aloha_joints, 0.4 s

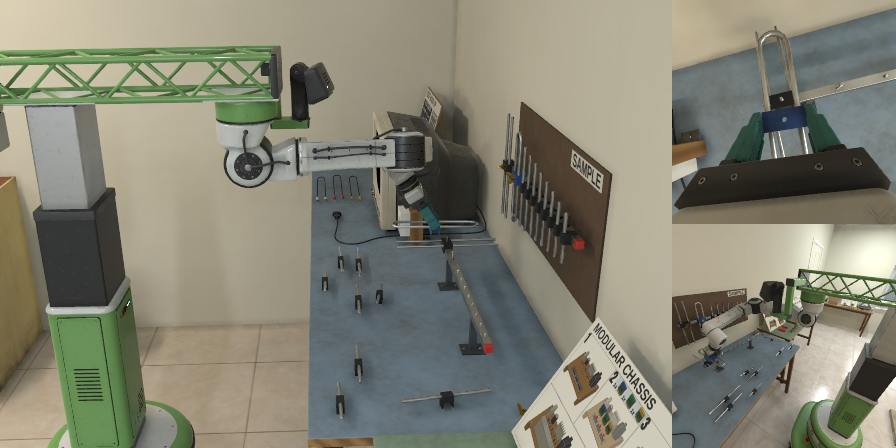R joints -4 91 -104 85 -122 80 98, 812 368 191, 55 -2 -83, -4 -100 0, 55. Torso joints 474. Base. Camera 540 -1680 978, -1 93 -36, 100 0 -2
[-0.067, 1.580, -1.807, 1.485, -2.138, 1.388, 1.717, 0.59, 0.474, 0.000, 0.000, 0.000]

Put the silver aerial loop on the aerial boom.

[0.181, 1.633, -1.827, 1.706, -2.146, 1.322, 1.655, 0.48, 0.474, 0.000, 0.000, 0.000]
